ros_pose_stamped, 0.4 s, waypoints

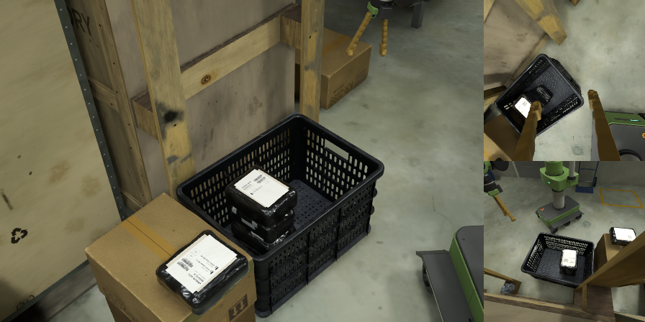R 653 406 669, -3 17 -98, 19 -97 -18, 96. Camera -846 769 1614, 74 2 -68, -2 -100 -6
pose: {position: {x: 0.6535, y: 0.4064, z: 0.6693}, orientation: {x: -0.991, y: -0.098, z: 0.004, w: 0.088}}
gripper: {position: 0.0960}

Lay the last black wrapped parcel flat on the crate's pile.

pose: {position: {x: 0.5866, y: 0.5378, z: 0.6511}, orientation: {x: -0.973, y: -0.166, z: 0.019, w: 0.160}}
